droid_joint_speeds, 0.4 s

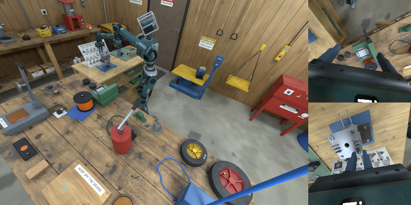R joints 86 30 -74 57 -101 100 -101, 604 -256 1089, 0 0 -100, 81 59 0, 19. L joints 151 56 -118 87 -59 115 -150, 390 357 1351, 0 0 -100, 0 100 0, 110. Torso joints 487. Base. Camera 433 1571 1887, -26 -67 -69, -96 25 12

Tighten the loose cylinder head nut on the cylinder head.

[-0.02, 0.00, -0.06, -0.01, 0.03, -0.06, -1.12, 0.83, 0.00, 0.00, 0.00, 0.00, 0.00, 0.00, 0.00, 0.00, 0.000, 0.000, 0.000, 0.000]
